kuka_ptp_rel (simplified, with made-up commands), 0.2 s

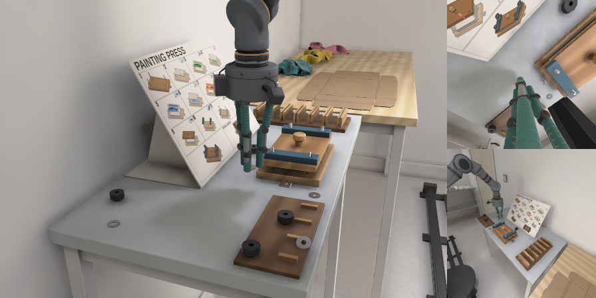R joints -3 9 44 92 -13 50 -18, 628 -36 67, 1 0 -100, -2 -100 0, 22. Torso joints 731. Base. Camera 386 721 416, 34 -86 -37, -93 -36 -2

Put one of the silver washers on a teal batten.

PTP_REL {A1 3.75, A2 1.14, A3 -3.59, A4 1.80, A5 -0.61, A6 2.11, A7 -5.51}
GRIP(16.0)
